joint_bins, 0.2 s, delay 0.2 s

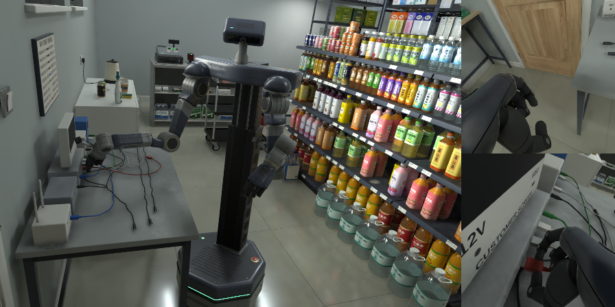R joints 14 37 15 57 -53 -88 116, 479 -529 31, 22 -29 -93, -72 -69 5, 6, tips 17 32 106, 23 62 109, 7 45 62, -10 44 55, -22 42 51. L joints 48 17 -21 113 38 -97 -5, 439 269 155, 0 -34 -94, -100 0 0, 14, tips 17 -27 107, 17 -68 108, 6 -44 74, -10 -40 66, -22 -39 59. Torso joints 613. Base. Camera 1469 669 752, -84 -39 -37, -46 88 10

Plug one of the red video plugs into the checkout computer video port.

128 128 128 128 128 128 128 0 128 128 128 128 128 128 128 128 128 128 128 128 128 128 128 128 128 128 128 128 128 128 38 128 128 128 128 128 128 128 128 128 128 128 128 128 128 128 128 128 128 128
